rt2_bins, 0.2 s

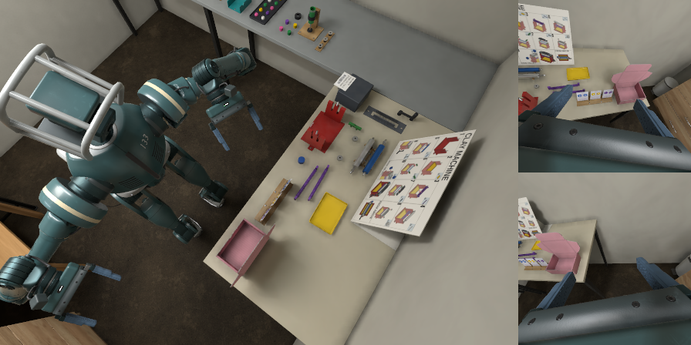R 331 -342 1173, 80 16 -57, 21 -98 1, 110. L 368 245 1209, 76 -29 -58, -35 -94 1, 110. Base. Camera 664 -12 1949, -24 24 -94, 81 58 -6

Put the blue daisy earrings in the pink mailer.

0 128 128 109 128 128 128 0 128 128 109 128 128 128 0 128 128 128
